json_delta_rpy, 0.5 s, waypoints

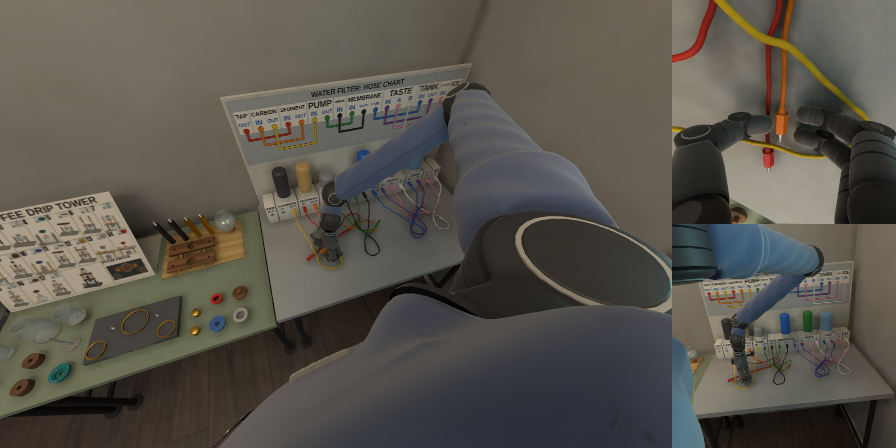R 599 -315 12, 16 6 -99, -97 -20 -17, 26, tips 0 -25 159, 15 24 160, -15 23 160. Base. Head -34 52. Camera 119 -51 904, 51 -35 -79, -57 -82 0

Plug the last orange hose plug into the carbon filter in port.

{"arm": {"position": {"x": -0.2, "y": -0.5, "z": -5.6}, "thumb": {"thumb_x": 0.0, "thumb_y": -0.5, "thumb_z": 0.2}, "index": {"index_x": 0.0, "index_y": 0.6, "index_z": -0.3}, "middle": {"middle_x": 0.0, "middle_y": -0.3, "middle_z": 0.4}}, "base": {"forward": 0.2, "left": -0.1, "turn_left": 0.0}, "head": {"pan": 0.3, "tilt": 0.0}}
